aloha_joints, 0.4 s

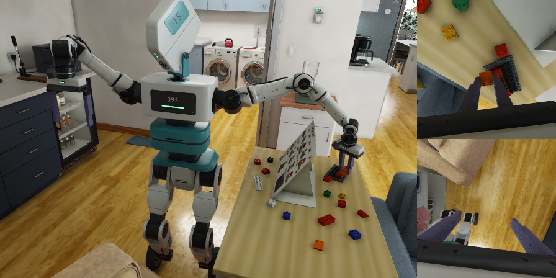R joints -21 135 40 97 -48 93 -147, 407 -303 393, 0 0 -100, 0 -100 0, 128. L joints 34 115 -116 62 -32 42 60, -98 808 76, -23 15 -96, -66 -75 4, 31. Torso joints 349. Base. Camera 1327 421 812, -89 -20 -41, -23 97 3
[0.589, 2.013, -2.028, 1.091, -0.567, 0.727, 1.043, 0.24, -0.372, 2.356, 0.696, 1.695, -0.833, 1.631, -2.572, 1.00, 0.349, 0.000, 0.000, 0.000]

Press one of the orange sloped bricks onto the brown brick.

[0.670, 1.963, -2.254, 1.014, -0.459, 0.680, 1.178, 0.00, -0.372, 2.356, 0.696, 1.696, -0.834, 1.630, -2.572, 1.00, 0.349, 0.000, 0.000, 0.000]
